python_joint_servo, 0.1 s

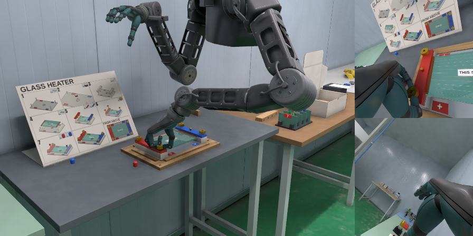R joints 10 6 -27 141 28 -64 -6, 419 42 449, 46 54 -70, 44 54 71, 96, tips 15 -12 123, 21 106 124, 4 106 125, -13 107 122. L joints -11 49 -42 126 0 -53 43, 320 161 47, -1 1 -100, -94 35 1, 8, tips 17 -31 106, 19 -63 107, 7 -44 70, -10 -41 62. Torso joints 526. Base. Camera 528 1296 546, -22 -92 -31, -97 23 0
right.servo_j([0.179, 0.106, -0.476, 2.467, 0.483, -1.124, -0.101])
right.gripper.move(0.096)
right.move_thumb(0.015, -0.012, 0.123)
right.move_index(0.021, 0.106, 0.124)
right.move_middle(0.004, 0.106, 0.125)
right.move_ring(-0.013, 0.107, 0.122)
left.servo_j([-0.200, 0.856, -0.739, 2.200, 0.000, -0.924, 0.753])
left.gripper.move(0.008)
left.move_thumb(0.017, -0.031, 0.106)
left.move_index(0.019, -0.063, 0.107)
left.move_middle(0.007, -0.044, 0.070)
left.move_ring(-0.010, -0.041, 0.062)
torso.move(0.526)
base.move(0.000, 0.000, 0.000)

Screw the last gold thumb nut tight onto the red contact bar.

right.servo_j([0.179, 0.107, -0.475, 2.466, 0.485, -1.124, -0.102])
left.servo_j([0.050, 1.030, -0.920, 2.146, 0.446, -0.685, 0.293])
left.gripper.move(0.000)
left.move_thumb(0.020, -0.052, 0.095)
left.move_index(0.022, -0.044, 0.097)
left.move_middle(0.007, -0.044, 0.067)
left.move_ring(-0.010, -0.041, 0.059)
